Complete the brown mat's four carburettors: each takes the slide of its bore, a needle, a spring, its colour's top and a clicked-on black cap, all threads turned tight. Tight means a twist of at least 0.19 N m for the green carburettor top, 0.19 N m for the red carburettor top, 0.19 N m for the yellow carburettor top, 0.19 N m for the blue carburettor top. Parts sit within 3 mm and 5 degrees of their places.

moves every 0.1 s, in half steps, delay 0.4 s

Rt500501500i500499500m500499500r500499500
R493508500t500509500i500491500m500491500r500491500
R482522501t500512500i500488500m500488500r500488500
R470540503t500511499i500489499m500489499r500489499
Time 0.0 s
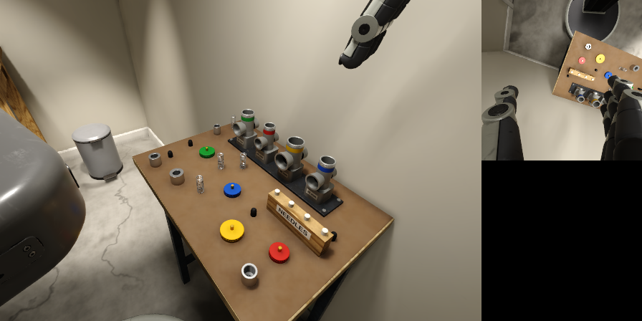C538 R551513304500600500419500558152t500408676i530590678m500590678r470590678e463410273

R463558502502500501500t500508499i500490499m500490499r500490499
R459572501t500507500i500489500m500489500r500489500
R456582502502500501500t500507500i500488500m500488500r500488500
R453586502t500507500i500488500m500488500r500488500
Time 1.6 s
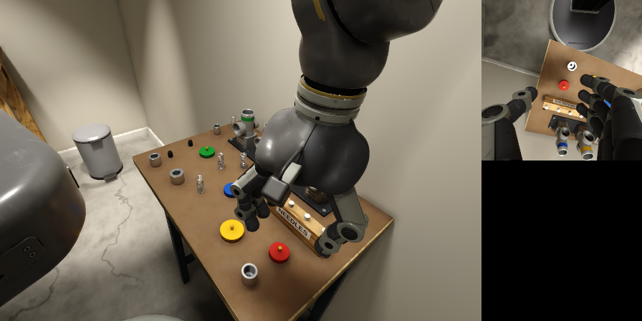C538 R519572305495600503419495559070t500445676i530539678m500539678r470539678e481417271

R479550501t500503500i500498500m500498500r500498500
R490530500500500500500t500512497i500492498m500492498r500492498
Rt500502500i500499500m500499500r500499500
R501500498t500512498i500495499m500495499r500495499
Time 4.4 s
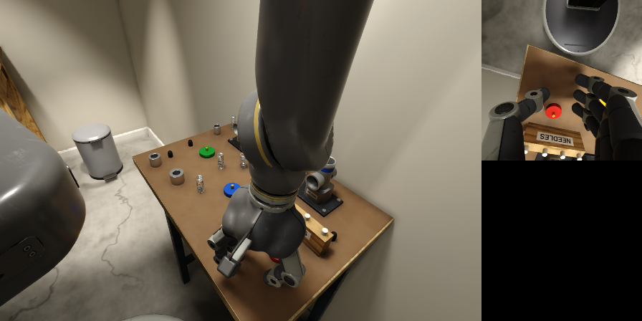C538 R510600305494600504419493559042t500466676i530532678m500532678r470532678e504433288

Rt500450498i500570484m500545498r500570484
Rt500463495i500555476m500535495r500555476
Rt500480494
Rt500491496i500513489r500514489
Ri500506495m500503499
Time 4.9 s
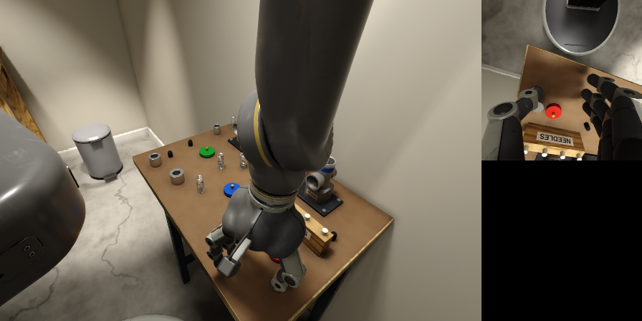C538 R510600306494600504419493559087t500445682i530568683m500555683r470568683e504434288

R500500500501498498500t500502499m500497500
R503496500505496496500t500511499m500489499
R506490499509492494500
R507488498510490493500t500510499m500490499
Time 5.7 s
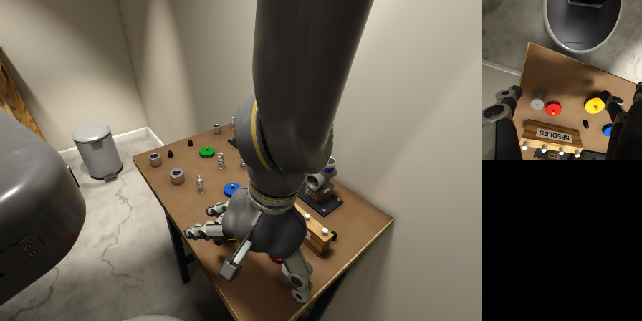C538 R510599306497600507417493555139t500417676i530625657m500580678r470625657e503433286

R518498496523480490500t500506499m500488500
R520498497526480489500t500507499m500488500
R518502499526480489500t500508499m500488500e504536382
R518502496523482493500t500509500m500488500e497540388
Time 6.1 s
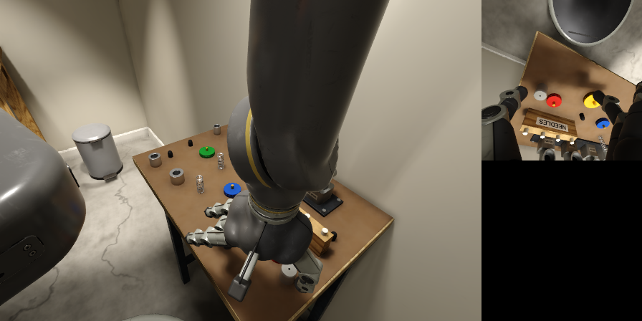C538 R513597306502598518411494545117t500426676i530625657m500567678r470625657e502432279

R518502496520484493500t500509500m500488500e495536411
R518502499520484493500t500510500m500488500e497532438
R518502499522484494500t500510500m500488500e508524473
R517504498525482497500t500510500m500489500e517524491
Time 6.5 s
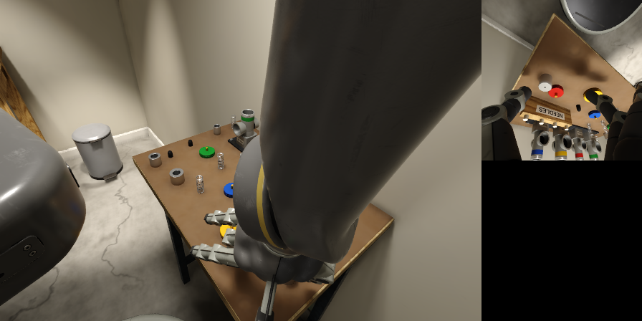C538 R517597306505593536405494530096t500433676i530625657m500553678r470625657e504437256

R520506497525480497500t500511500m500495500
R518508496522482497500t500512500m500496500
R514508498517486498500t500512500
R510510500514490498500t500512500
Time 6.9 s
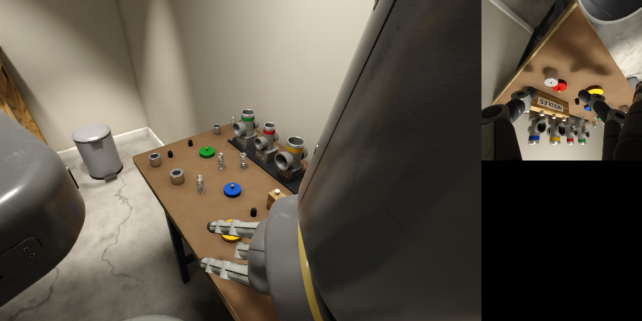C538 R522597306504585553401495515069t500445676i530625657m500537678r470625657e505445243

R507512500511492498500t500501500m500498500
R507510498510494500500t500507499i500497502m500486497r500497502
Rt500504500i500500499m500499500r500500499
R502502501i500501499m500502500r500501499
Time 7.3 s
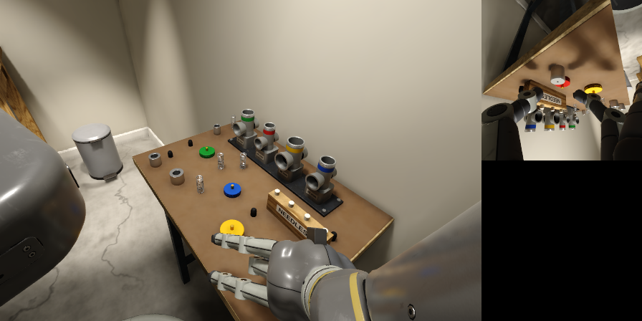C538 R525598305498577564400495503054t500456676i530624657m500533678r470625657e508450242

Rt500501500m500503501
R500500500t500503500m500504500
R500504500t500502500m500502500
R500520500
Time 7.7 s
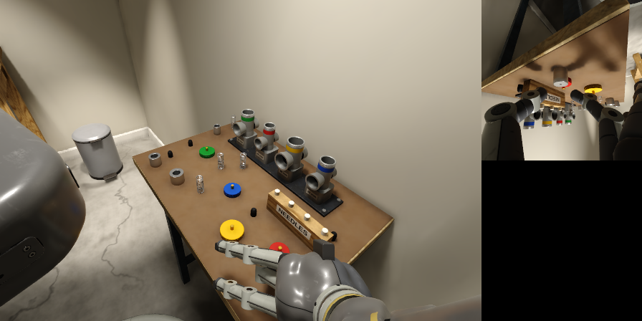C538 R526600305495572569400495498039t500462675i530622659m500525677r470622659e511455240

R499534502
R499540502
R500536500
R498520499
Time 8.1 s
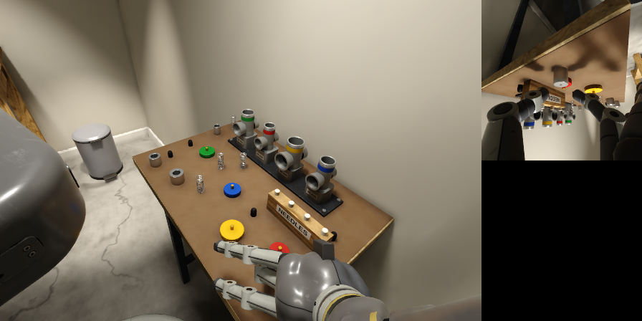C538 R526601305495572569400495498042t500465676i530625657m500530678r470625656e511455240

R498506499
hold
hold
Rt500505500m500496500
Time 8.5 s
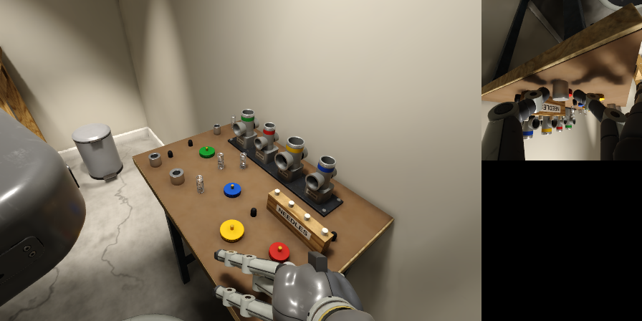C538 R526608306495572569400495498042t500466676i530625657m500531678r470625656e514463238

R500500500t500511500m500489500
Rt500503500i500499501m500497500r500498502
R500500503t500506499i500493506m500492498r500493506
Rt500509497m500487496r500493506
Ri500493506r500493506
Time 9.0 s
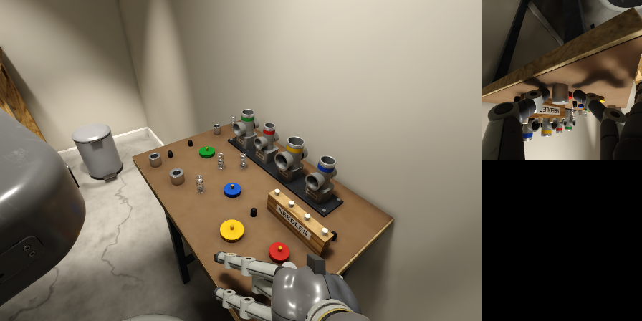C538 R526609306495572569400495498041t500466676i530625657m500531678r470625656e514464238

Rt500507498i500492506m500492498r500492506
Ri500492506m500492498r500492506
R498498499i500492506r500492506
R498488499496498499500t500507498i500492505m500490497r500492505
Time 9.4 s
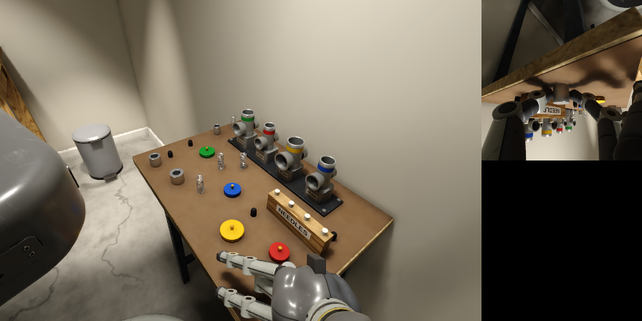C538 R526609306495572569400495498025t500473675i530619661m500522677r470619662e515464238

R500480500487498500500i500492505r500492505
R498480503477500500500t500508498i500492505m500489496
R495484504469500501500i500492505r500494503
R490488503466498502500
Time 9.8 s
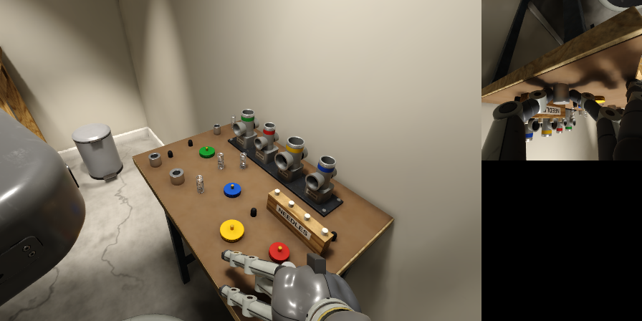C538 R526609306495572569400495498025t500474675i530614666m500522677r470612667e515463238

R489492504465498503500i500496502r500495502
R489494504465498503500t500507498r500495502
R489494504463498502500e490460613
R490496503469498501500i500498501r500496502e487470610
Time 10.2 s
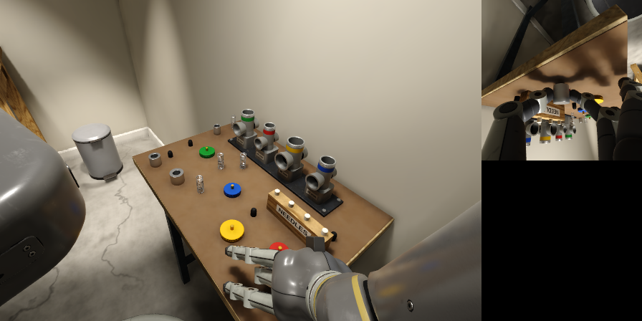C538 R525605305494584554400494498024t500474675i530602673m500522677r470602673e513450254

R493498502472498501500e486480615
R493500502473498502500
R492500504473498502500
R492500504474498501500
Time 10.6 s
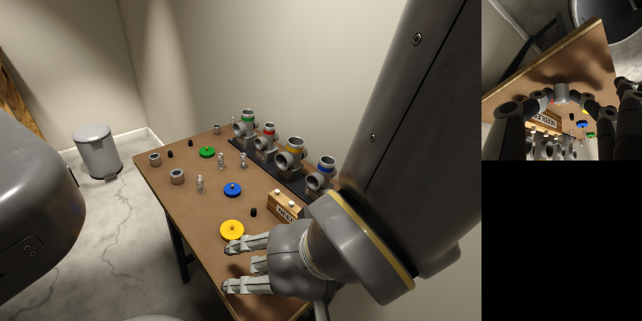C538 R523604305492594534400492499024t500474675i530599675m500522677r470597675e512442271

R495500504474498501500
R493500502476500502500
R493502502476500502500
R493502502473498502500
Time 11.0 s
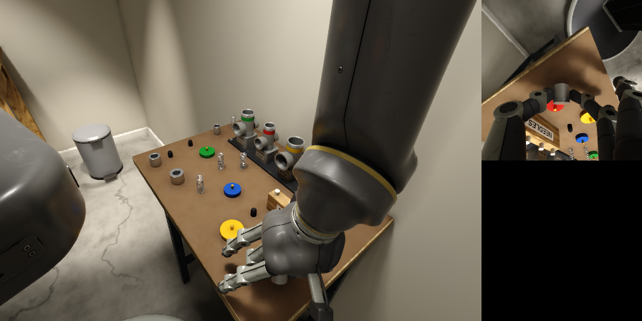C538 R521604305491598515400491499024t500474675i530598675m500522677r470595676e508439295

R493502502470498503500
R492502504470498503500
R490504503469498501500
R489504502464498501500
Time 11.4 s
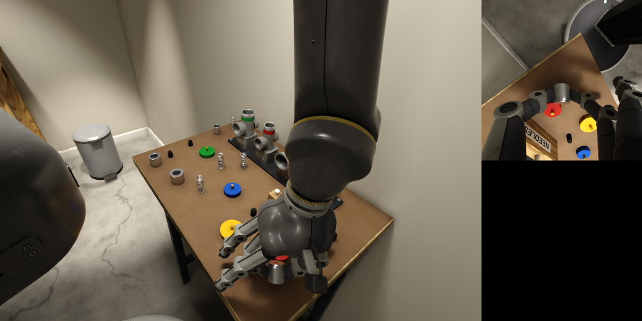C538 R520604305490599497400490500024t500474675i530598675m500522677r470595676e500441318

R488504503463498502500
R489506504463498502500
R492508501463498502500
R490508500463498502500
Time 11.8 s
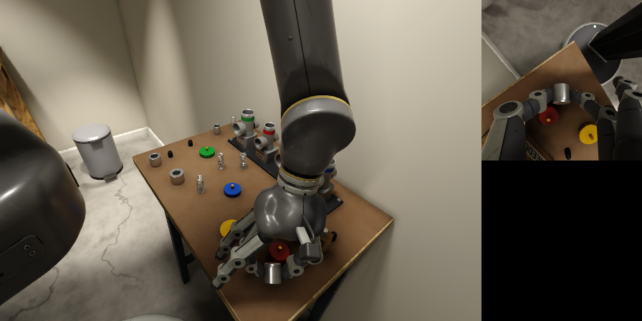C538 R518604305489596473401489501024t500474675i530598675m500522677r470595676e482453349

R489510502463498502500
R490512503466498502500
R494512501473498502500e477562523
R497512500482498501500e488544513
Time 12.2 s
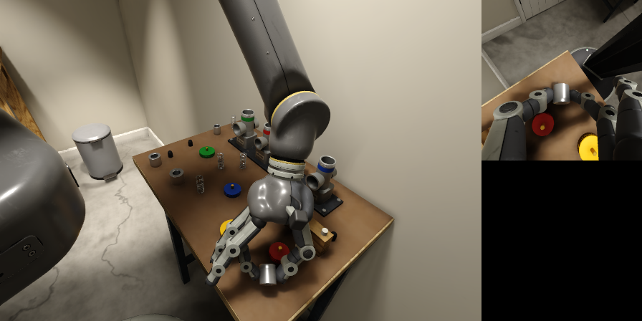C538 R516605305488586451401488503024t500474675i530598675m500522677r470595676e471465362

R498512499492500501500
R498512499497500500500
R500510500
R500506500
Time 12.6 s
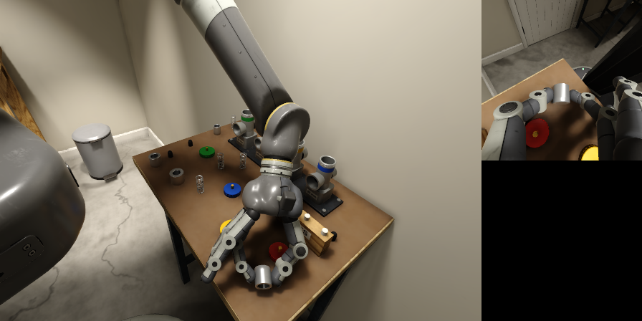C538 R514607305488570430401488505024t500474675i530598675m500522677r470595676e461484372

R500506500
hold
hold
R499504502t500504499m500493498
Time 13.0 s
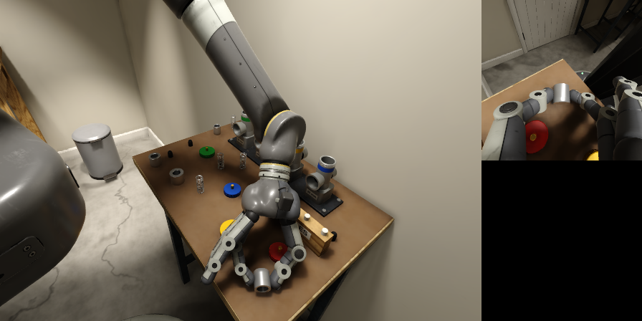C538 R514609305488568428401487505024t500474675i530598675m500522677r470595676e461486372

R499502502t500501500m500499500r500499500
Rt500499500m500501500r500499500
R500502500t500497500m500502500r500501500
Rt500496500m500503500r500501500
R500500500t500492501i500505497m500506500r500504498
R500494500506500499500t500489501i500515491m500508500r500514492
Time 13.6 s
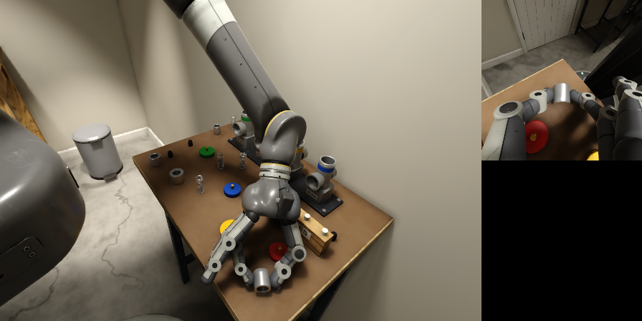C538 R514609305488568428401487505026t500474675i530598675m500524678r470595676e461486372

R498488499513502500500t500489501i500516490m500506500r500516491
R500484497521502499500t500494500i500516489r500522486
R501486496530502497500t500499500i500514489r500517488
R501488496534504498500i500511492m500501500r500512491
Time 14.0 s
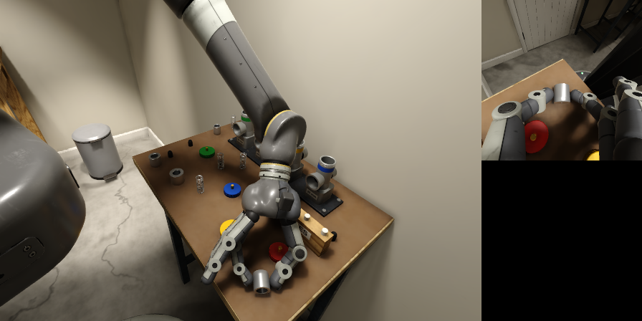C538 R514609305488568428401487505032t500472675i530598675m500527678r470596676e461486372

R500488493536504499500i500507494r500506495
R500490493536504499500
R500490493536504499500r500501499
R499490494537502498500i500501499
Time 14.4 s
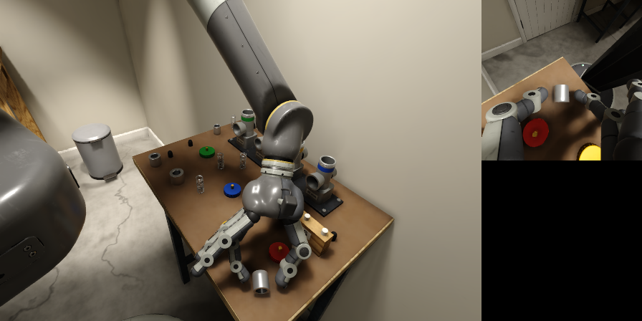C538 R514606305487578439401487504046t500463676i530617663m500533678r470619662e465475368

R499490494535502497500
R500490493534504498500
R500492493536504499500r500502498e568448381
R502494491536504499500e561458380
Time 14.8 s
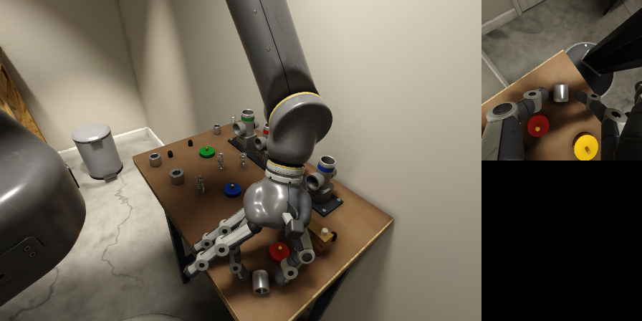C538 R514604304486592462401487504046t500464676i530624658m500533678r470624658e478457354

R500494490533502500500e553468380
R499494492533502500500e547478382
R499494492536504499500e540486387
R500494493536504499500e536496397
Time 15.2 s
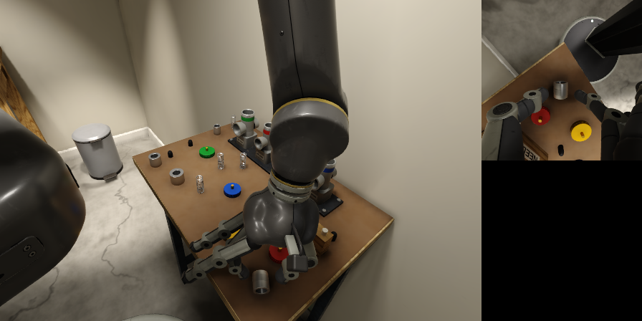C538 R514603303487598488401488502046t500464676i530624657m500533678r470623659e492443331

R499496492537502498500e534504403
R499496492537502498500
R499496492537504498500
R500496490538504499500
